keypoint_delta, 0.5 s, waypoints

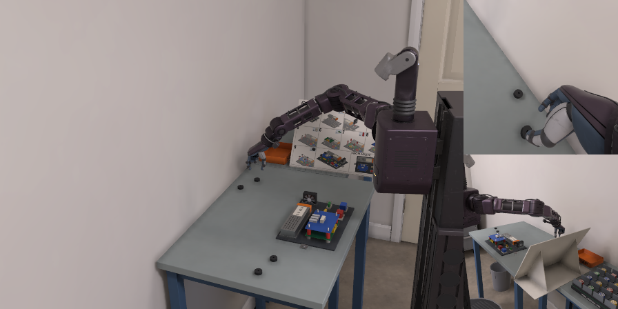R 51 920 1905, 0 100 0, -99 0 14, 24, tips 13 13 105, 13 64 105, 5 36 63, -8 34 56, -18 33 50. Base. Camera 992, -2 41 91, 100 5 0

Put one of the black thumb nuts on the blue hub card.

R502518515504500500495500501t500499500i500500500m500500500r500500501l500500500
